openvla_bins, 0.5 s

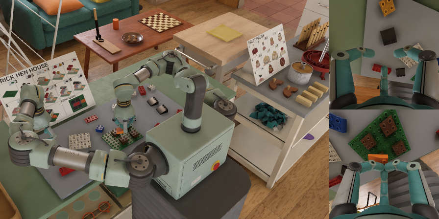R -184 88 1466, -6 76 65, 93 27 -23, 3, tips 0 -9 133, 8 5 133, -9 6 133. L -519 123 1369, -5 76 65, 1 -65 76, 46, tips 0 32 132, 27 -16 133, -27 -15 132. Base. Camera 1965, 6 -76 -65

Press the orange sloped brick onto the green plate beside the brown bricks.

102 142 130 133 63 72 1 128 128 128 128 128 128 128 128 128 128 128 128 128 128 128 83 128 128 128 128 128 128 128 128 128 128 128 128
